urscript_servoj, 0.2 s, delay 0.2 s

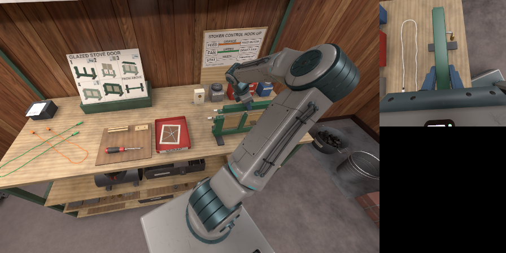R joints 84 40 56 107 -74 65 -64, 379 -435 229, -16 -47 -87, -95 32 0, 26. Torso joints 589. Base. Head -28 50. Camera -8 112 777, 57 -30 -77, -47 -88 0
servoj([1.4666, 0.6968, 0.9821, 1.8728, -1.2835, 1.1333, -1.1128])
rq_move(195)
set_torso([0.589])
set_base([0.000, 0.000, 0.0000])
set_head([-0.4893, 0.8720])

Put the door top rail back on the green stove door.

servoj([1.4565, 0.6987, 0.9740, 1.8801, -1.2938, 1.1320, -1.0956])
rq_move(255)
set_base([0.000, 0.000, 0.0006])
